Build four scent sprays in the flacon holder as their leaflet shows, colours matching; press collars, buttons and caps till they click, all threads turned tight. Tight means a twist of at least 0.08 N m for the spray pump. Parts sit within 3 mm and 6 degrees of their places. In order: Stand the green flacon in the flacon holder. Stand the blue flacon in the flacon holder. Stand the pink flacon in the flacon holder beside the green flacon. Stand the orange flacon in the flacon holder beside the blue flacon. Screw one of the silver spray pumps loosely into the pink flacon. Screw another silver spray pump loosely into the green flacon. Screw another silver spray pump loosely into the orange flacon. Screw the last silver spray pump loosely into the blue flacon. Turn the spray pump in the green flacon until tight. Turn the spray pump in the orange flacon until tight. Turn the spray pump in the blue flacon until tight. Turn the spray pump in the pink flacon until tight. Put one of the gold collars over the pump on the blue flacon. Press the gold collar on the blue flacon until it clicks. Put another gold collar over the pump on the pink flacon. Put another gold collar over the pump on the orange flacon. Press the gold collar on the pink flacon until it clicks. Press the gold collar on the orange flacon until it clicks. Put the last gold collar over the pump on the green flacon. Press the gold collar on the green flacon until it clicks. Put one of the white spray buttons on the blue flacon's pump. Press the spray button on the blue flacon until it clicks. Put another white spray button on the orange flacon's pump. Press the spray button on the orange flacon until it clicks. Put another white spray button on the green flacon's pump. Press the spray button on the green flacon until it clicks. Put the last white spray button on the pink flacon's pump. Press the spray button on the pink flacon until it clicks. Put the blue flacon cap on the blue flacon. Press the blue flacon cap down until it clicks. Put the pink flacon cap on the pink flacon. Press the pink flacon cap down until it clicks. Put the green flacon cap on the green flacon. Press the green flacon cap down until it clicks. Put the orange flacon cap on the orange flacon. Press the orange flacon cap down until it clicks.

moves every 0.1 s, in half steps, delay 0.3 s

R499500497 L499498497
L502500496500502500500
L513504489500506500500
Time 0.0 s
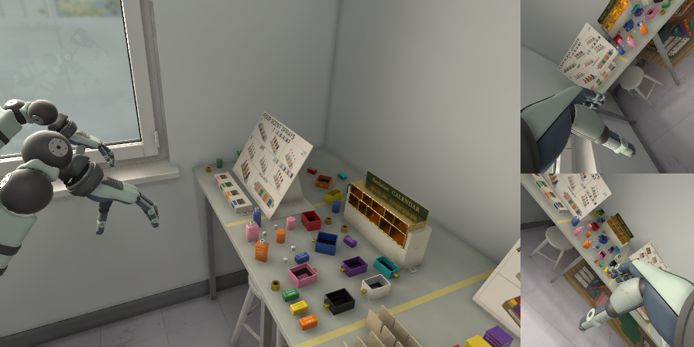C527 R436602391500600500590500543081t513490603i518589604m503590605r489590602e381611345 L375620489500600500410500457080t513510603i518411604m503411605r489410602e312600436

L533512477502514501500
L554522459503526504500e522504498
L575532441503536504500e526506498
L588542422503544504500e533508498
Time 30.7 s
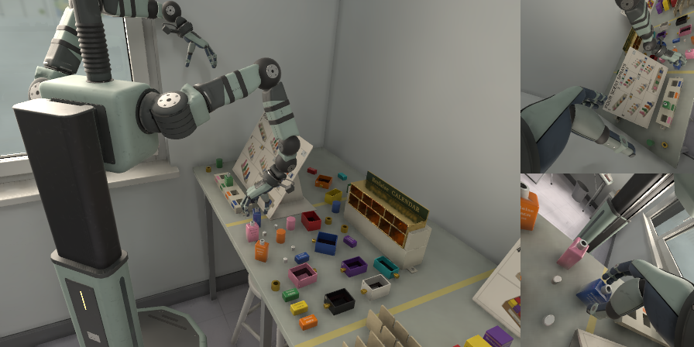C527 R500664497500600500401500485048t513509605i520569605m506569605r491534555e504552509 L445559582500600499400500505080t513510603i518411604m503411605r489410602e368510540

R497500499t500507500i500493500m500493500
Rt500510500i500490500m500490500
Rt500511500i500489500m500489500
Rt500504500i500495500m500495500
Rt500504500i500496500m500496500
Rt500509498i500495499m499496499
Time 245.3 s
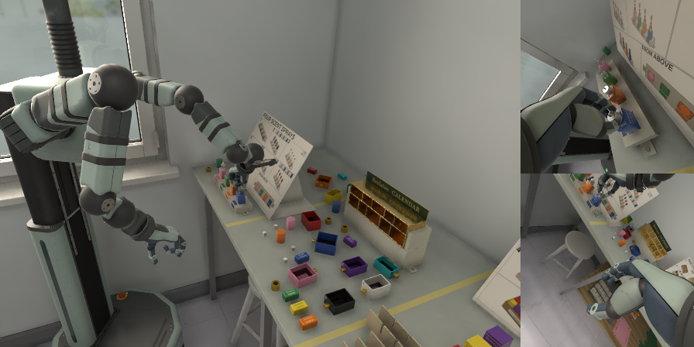C527 R442653426500600500582500557048t513509605i520569605m506570605r492533555e429542419 L485657524500600500558500419012t512472604i520447605m506448604r491466553e445573514

L496498504500592500500t501486495i498510497m500506498r500500498
L494498503500600500500i498510497m500505498r500500498e497436516
L494500503500600500500r500499498e505452534
L498500504498602500500t501484494i499511496m500506497r500499498
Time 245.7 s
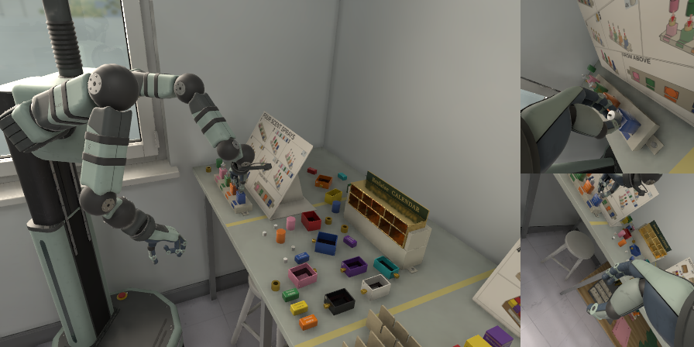C527 R442653426500600500582500557048t513509605i520569605m506570605r492533555e429542419 L485657525500600500512501401011t513472604i520447605m505449604r491466551e445561516

L500500502498602500500t501482493i498512496m500507497r500499498
L498498502500600500500t501480492i498513495
L496498502500600500500t500486495i498509497m500504498r500499499
L496498502498602500500r500499499
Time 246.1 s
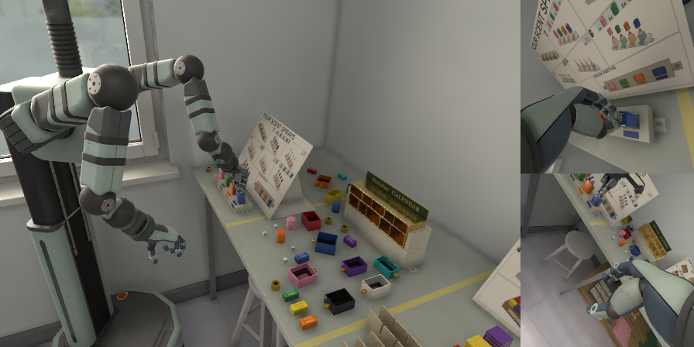C527 R443653427500600500582500557048t513509605i520569605m506570605r492533555e429542419 L485657525500600500442500418011t513472604i520448605m505449604r491465548e445550522

L498498502498600500500t501485495i498510497m500505498
L498498504498596498500t501483494m500506498
L500498504498592498500t502480492i498513495m500508497
L500496502498590500500
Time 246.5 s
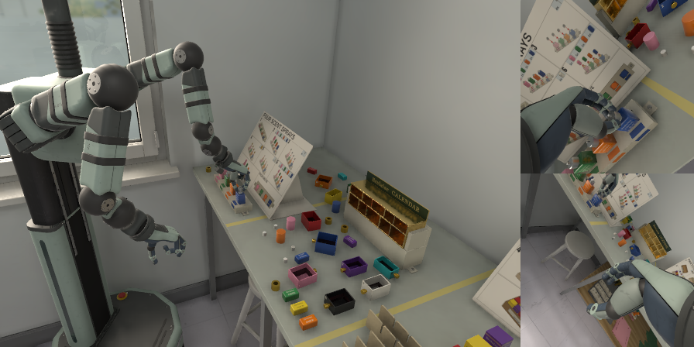C527 R442653426500600500582500557048t513509605i520569605m506570605r492533555e429542419 L485657525499600501402500478011t513472604i520448605m505449604r491464547e445542530

L500496500500592500500m499508497
L500496500500596500500i497512496
L500498500498600500500
L502498500498604500500t502481493i498511496m500507497
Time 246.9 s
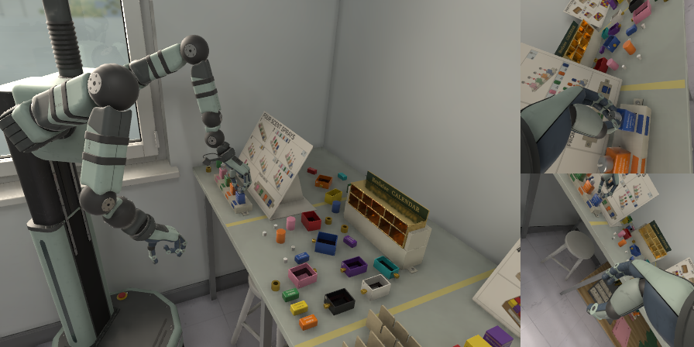C527 R442653427500600500582500557048t513509605i520569605m506570605r492533555e429542419 L485657525500600500409500542010t513472604i521448605m505449604r491464547e447541546

L500500500498604500500t501482494
L500498500500602500500t501486495i498510496m500505498
L498498500500602500500t501485495
L498498498500602500500t501488496i498508498m500503499
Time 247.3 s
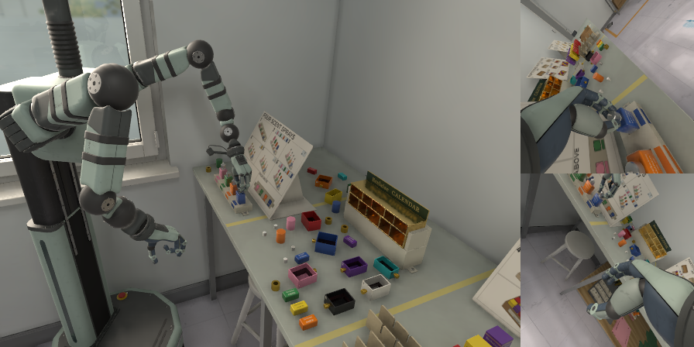C527 R442653427500600500582500557048t513509605i520569605m506570605r492533555e429542419 L486657525500600500460500592010t513472604i521448605m505449604r491464547e450548553

L496500498500602500500t501487495i499509497m500504498
L496500498500602500500
L496500498500600500500t501486495i498510496
L496498498500600500500t501488496i498509497m500503499e502592498
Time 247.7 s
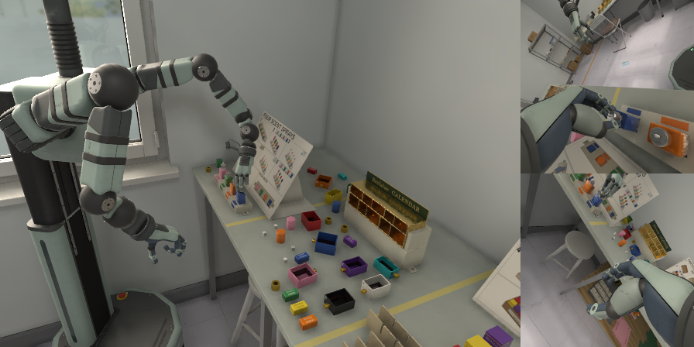C527 R442653427500600500582500557048t513509605i520569605m506570605r492533555e429542419 L486657525500600500534500594011t513472604i520448605m505449604r491464547e453560552

L496498498500602500500t501486496m500504499
L496498500500592500500t501485495i499510497
L494498501502576500500t501483494i498511497m500506498
L494496501502552500500t501485495m500505498
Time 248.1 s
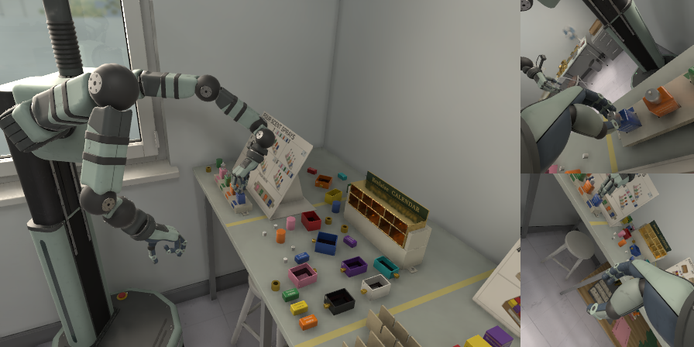C527 R443652427500600500582500557048t513509605i520569605m506570605r492533555e429542419 L486657524500600499588501547011t513472604i520448605m505449604r491464547e454577550

Lt501487496i498509497m500504498
L496498502500506500500t501489497m500503499
L496498502t500490497i499508497
Lt500491497i499507497m500502499
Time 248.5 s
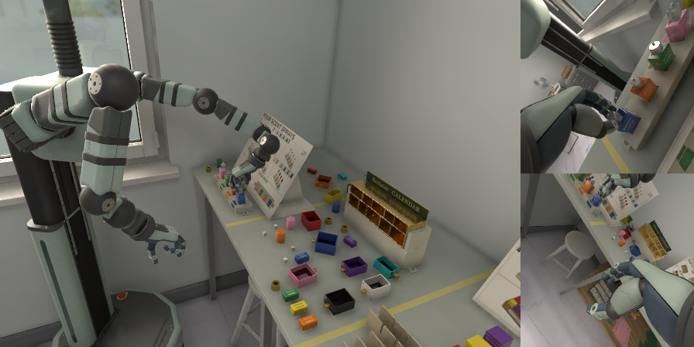C527 R442653426500600500582500557048t513509605i520569605m506570605r492533555e429542419 L486657524499600500600501509011t513472604i519448606m505449605r491464547e453583545

Lt500494499i500504499m500501500
Lt500498500i500501500
L496496500t501500500i499500500m500499500
Lt500501500i499500500
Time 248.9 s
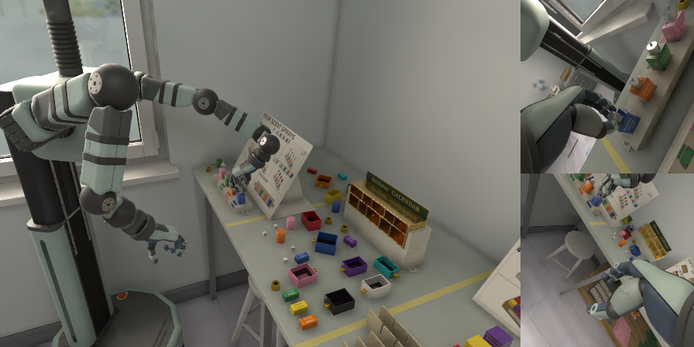C527 R443653427500600500582500557048t513509605i520569605m506570605r492533555e429542419 L486657524499600500600501509012t512473605i520448605m505448605r491464547e453583545

L496496502500492498500i500499500m500499500
L496498502500468498500t500501500i500499500m500499500
L496500502500440500500t500503500i500496500m500496500
L496500502500414500500t500506499i500494499m500494500r500501503
L496498504500398500500i500496499r500501504
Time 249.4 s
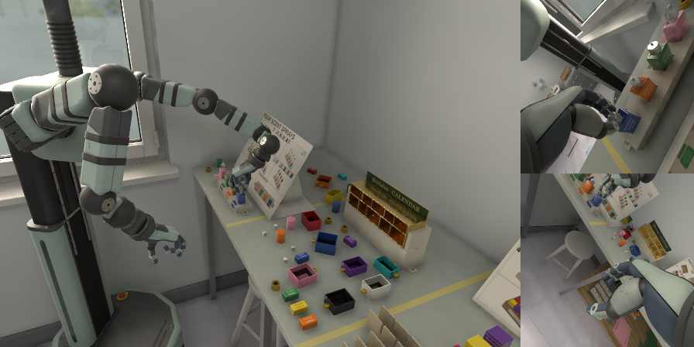C527 R442653427500600500582500557048t513509605i520569605m506570605r492533555e429542419 L486657524500600500599500514016t512475605i520446606m505447605r491464547e453582546

L496496504500392502500t500503500i500498500r500501504
L496496502498390500500r500501505
L498496500500388500500e490412505
L498498500500390500500r500501503
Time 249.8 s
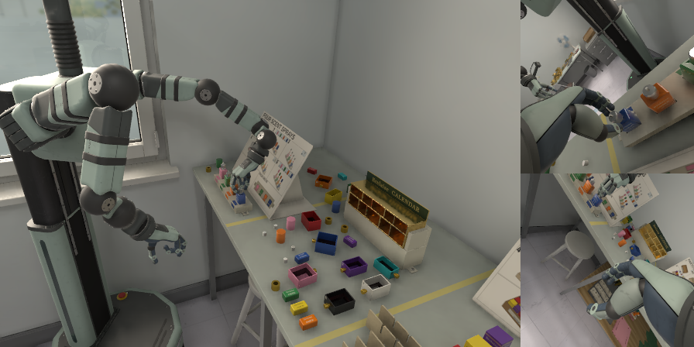C527 R443653427500600500582500557048t513509605i520569605m506570605r492533555e429542419 L486657525500600501572500570026t512480604i520441605m505442605r491465550e454570551

L496500500500392500500
L496500502500392498500r500500501
L496500502500392498500
L494500501500392500500
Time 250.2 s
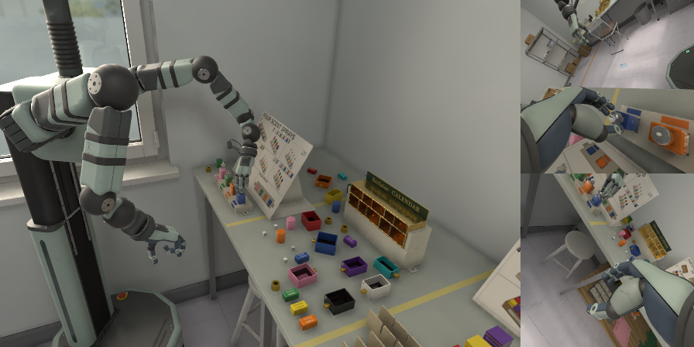C527 R442653427500600500582500557048t513509605i520569605m506570605r492533555e429542419 L486657525499600500500500600027t512481605i519441605m505441605r491466554e452552551

L496500498502392500500
L496498498502394500500
L496498500502400498500
L498500500500408498500
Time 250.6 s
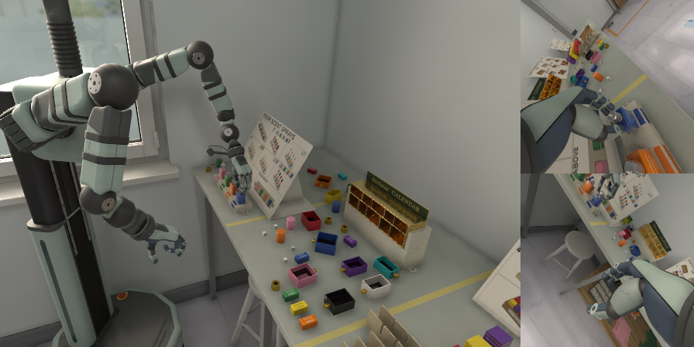C527 R442653427500600500582500557048t513509605i520569605m506570605r492533555e429542419 L486657525499600499435500576027t512481605i519441605m505441605r491466555e449545550

L500498498500406498500
L500500500500404500500
L500500500502402500500
L500500500502394500500e505544459
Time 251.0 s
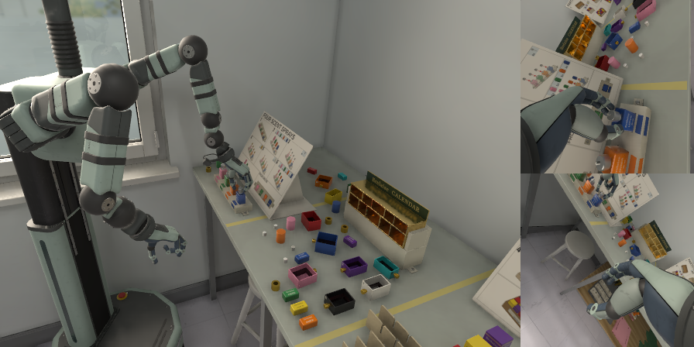C527 R442653427500600500582500557048t513509605i520569605m506570605r492533555e429542419 L485657525500600500400500506027t512481605i519441605m505441605r491466555e446541533

L500500500502390500500
L500500502500388500500
L498500502502390498500
L498498502502390500500
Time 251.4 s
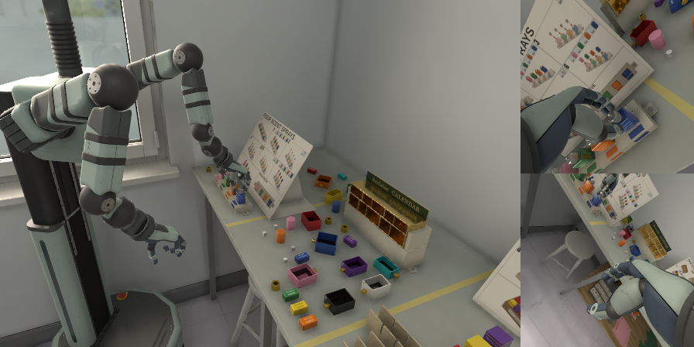C527 R442653426500600500582500557048t513509605i520569605m506570605r492533555e429542419 L485657524500600500422500438027t512481605i519441605m505441605r491466555e446548524

L496500500500392500500
L496500504500392500500
L496500504500400500500e493586466
L498498500500416500500e485572465
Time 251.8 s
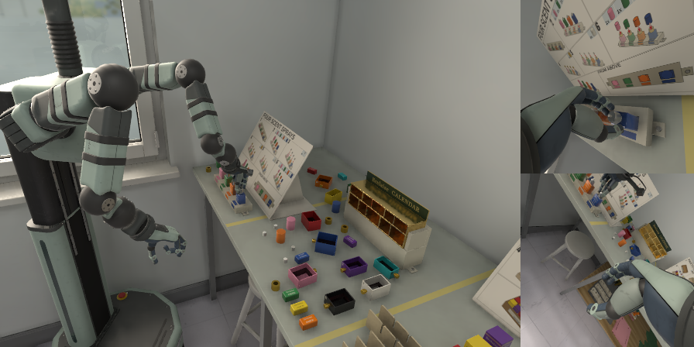C527 R442653426500600500582500557048t513509605i520569605m506570605r492533555e429542419 L485657524500600500491500400027t512481605i519441605m505441605r491466555e447561519

L498496496500446500500
L496496498498476500500
hold
L497498506
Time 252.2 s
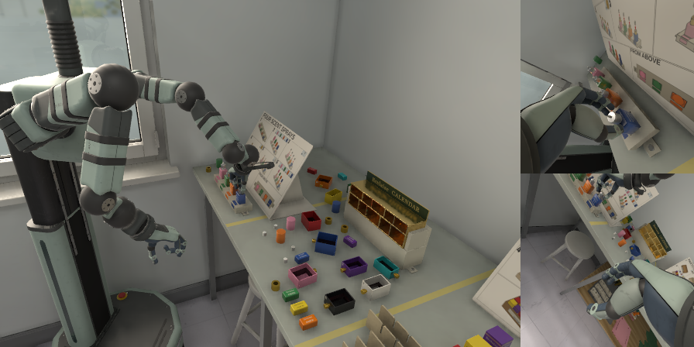C527 R443653427500600500582500557048t513509605i520569605m506570605r492533555e429542419 L485657524500600501554501416027t512481605i519441605m505441605r491466555e445575514

L496500504500500500500
hold
hold
L496498504
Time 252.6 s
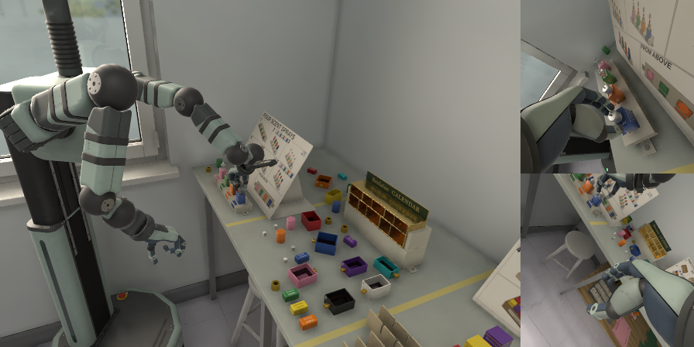C527 R442653427500600500582500557048t513509605i520569605m506570605r492533555e429542419 L485657524500600500559500419027t512481605i519441605m505441605r491466555e445575514

hold
hold
L494498505500502500500t500497500i500502500m500501500
L494498505500504500500t500494500i500505500m500504500e500490502
Lt500494500i500505500
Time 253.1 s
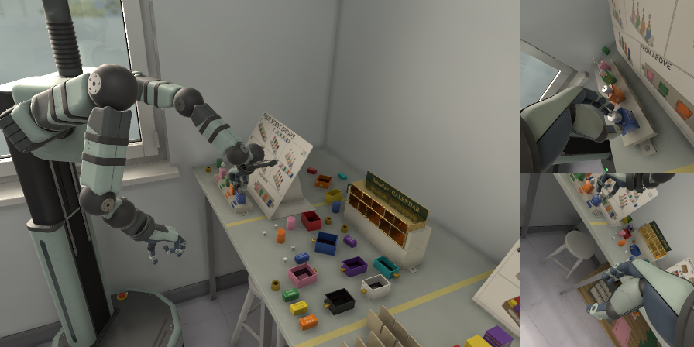C527 R442653426500600500582500557048t513509605i520569605m506570605r492533555e429542419 L485657524500600500559500419027t512481605i519441605m505441605r491466555e445575514

L496498504t500495500i500506500m500504500
Lt500496500m501504500
Lt501495498i500502499m500501499
Lt502487496i499506498m500504498r500500498
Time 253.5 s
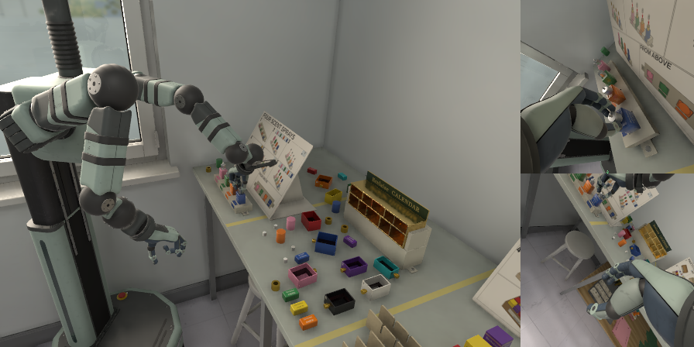C527 R442653426500600500582500557048t513509605i520569605m506570605r492533555e429542419 L485657524500600500558501418017t512475605i520446606m505445605r491466555e445573514

L496498502500504500500t502481493i499509497m500506497
L496498504500524500500i499510496r500500498
L496498504500550500500t502483494i498512496m500507498r500500498
L496498504500576500500t502488496i498510497m499505498r500500498
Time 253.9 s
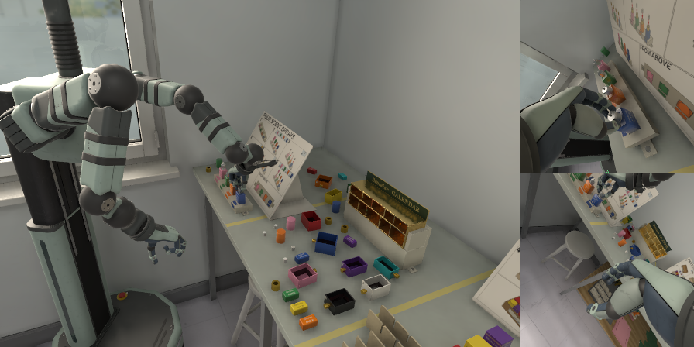C527 R442653426500600500582500557048t513509605i520569605m506570605r492533555e429542419 L485657524500600500557501418012t513472604i520446606m505448604r491466554e445573514

L496498504498592500500r500500498
L494498503498600500500t502487495r500500498
L496500502498600500500t501484494i498511496m500505498r500500498e502448528
L496500502500602498500t501487496i499510497m500504499r500499498
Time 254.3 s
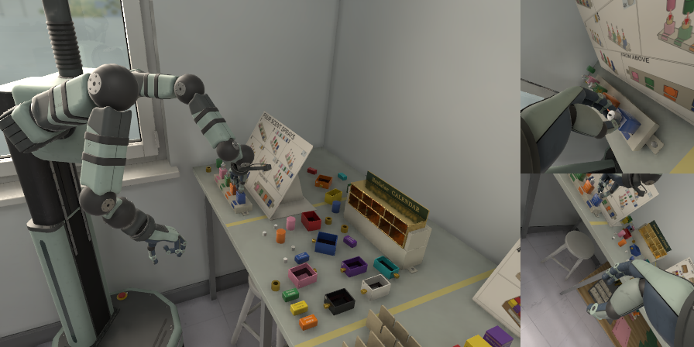C527 R442653426500600500582500557048t513509605i520569605m506570605r492533555e429542419 L485657524499600501519501402011t513472604i520447605m505449604r491466552e446566516

L498500504500602498500t501485494i499511496m500505498r500499498
L498498504500602500500t501482494i498512496m500506498r500499498
L498498502498602500500t501484494i498511496m500505498
L498498504498602500500t502483493i498512496r500499499
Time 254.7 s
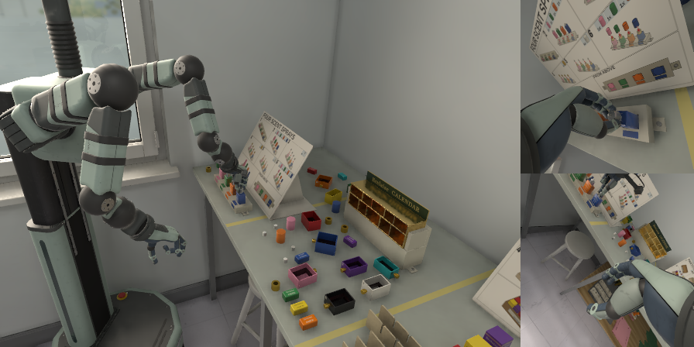C527 R442653427500600500582500557048t513509605i520569605m506570605r492533555e429542419 L485657525500600501441500419011t513472604i520447605m505449604r491465549e445550522

L498498504498600500500t501485494i498511496r500499499
L498498504500596500500t502483493i498512496m500506497
L500498502500592498500t502480492i498513495m500507497
L500498502498590498500
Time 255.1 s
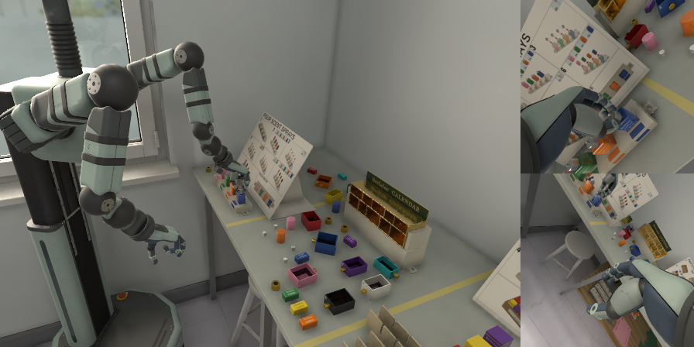C527 R442653426500600500582500557048t513509605i520569605m506570605r492533555e429542419 L485657525499600500402499480011t513471604i520447605m504449604r491464547e446543531

L500496500498592500500
L500498500498594500500i497512496
L502498500498600500500
L500498500500602500500
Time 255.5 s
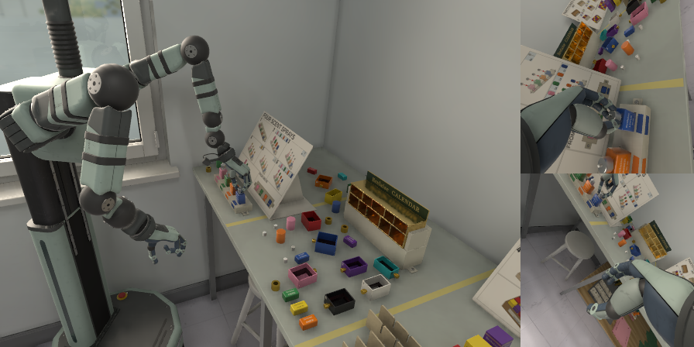C527 R442653427500600500582500557048t513509605i520569605m506570605r492533555e429542419 L485657525500600500410500544010t512471604i521448605m504449604r491464547e448542546

L500498500500604500500t502484494i498511496m500505498
L500498500498602500500t502482493i498513495m500507497
L498498500498602500500t502487496i498510497m501504499
L496498498500602500500t502485495i498511497m501505498
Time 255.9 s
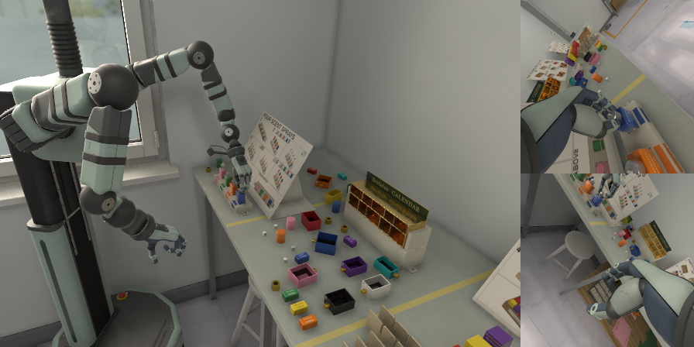C527 R442653427500600500582500557048t513509605i520569605m506570605r492533555e429542419 L486657525500600500454500589010t512471604i520447605m504449604r491464547e449546552

L496498498500602500500t502486495i498510497
L496498498500602500500t502487496m500504499
L496500498500600500500t502488496i498509497m500503499
L496500498500600500500t502487496e502592496
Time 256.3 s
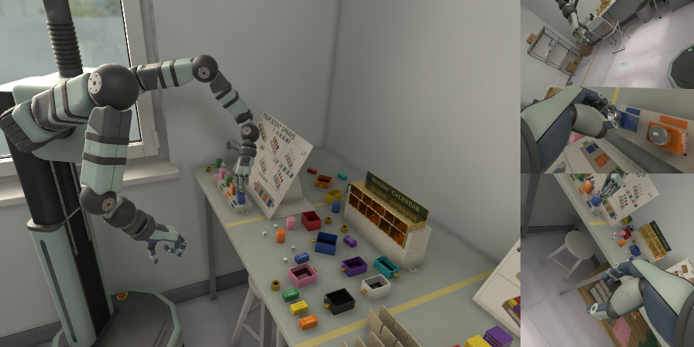C527 R443653427500600500582500557048t513509605i520569605m506570605r492533555e429542419 L486657525500600500526500596011t512472604i521447606m505449604r491464547e453557552

L496500500500600498500t501490497i498508497m500502499
L496496500500590500500
L494498499502576500500t501491498i498507498
L494498501502552500500t501491497
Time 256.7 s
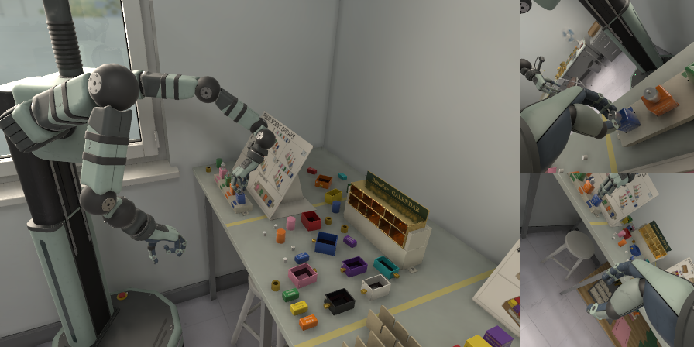C527 R443653427500600500582500557048t513509605i520569605m506570605r492533555e429542419 L486657525500600499589500545011t513472604i520447605m506449604r491464547e454578550

L494498501502524500500t501489497
L494498503500506500500t501490497
Li499508497
hold
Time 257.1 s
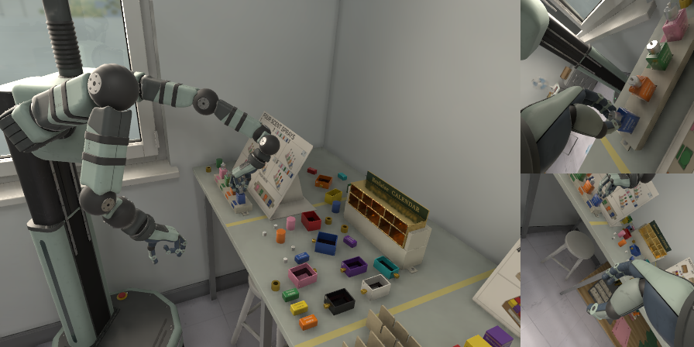C527 R442653427500600500582500557048t513509605i520569605m506570605r492533555e429542419 L486657524500600500600500508012t513473604i520447606m505449604r491464547e453583545

Lt500494498i499505498m500501499
L496496500t500498500i500501500m500501500
L496494500t500501500i500499500m500499500
hold
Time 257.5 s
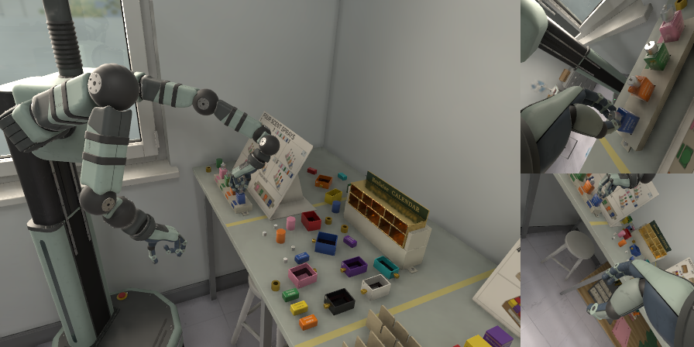C527 R442653427500600500582500557048t513509605i520569605m506570605r492533555e429542419 L486658525500600500600500508012t513473604i520447605m506449604r491464547e453584545

L496498502500492500500i499499500m500499500
L496500502500470500500t500501500i499499500m500498500
L496500502500444500500t500503500i500496500m500496500
L496498504500418500500t500507500i500495500m500494501r500501503
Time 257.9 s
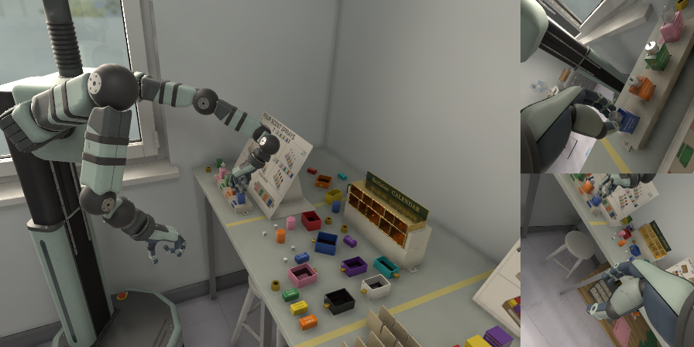C527 R442653427500600500582500557048t513509605i520569605m506570605r492533555e429542419 L486657524500600500600500510015t513475605i520445605m506448604r491464547e453583545

L498498502500400500500t500505500r500501504
L496496502500394500500i500499500r500501504
L496496502500394500500r500501505
L498496502500394500500
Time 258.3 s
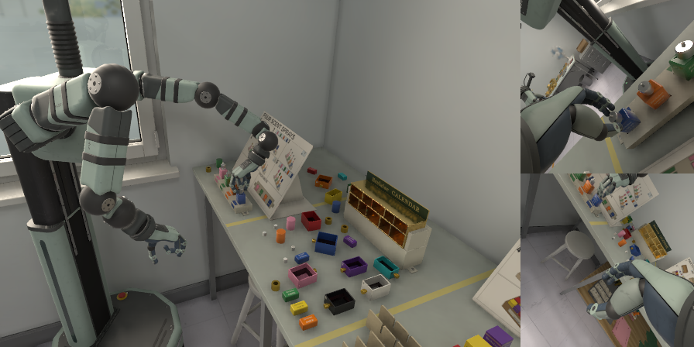C527 R443653427500600500582500557048t513509605i520569605m506570605r492533555e429542419 L486658525500600500580500560026t512480605i520441606m506442605r491465549e454575551

L498498500500394500500r500501503
L496498500500394500500
L496500502500394498500r500500501
L496500500500394498500
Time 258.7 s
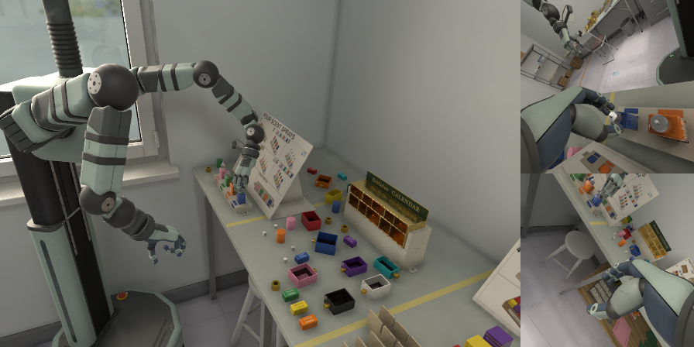C527 R442653427500600500582500557048t513509605i520569605m506570605r492533555e429542419 L486657525499600500515500599026t512480605i520441606m506441605r491466554e453557551

L496500500500394500500
L496500498500396500500
L496500498502396500500
L496498500502402500500
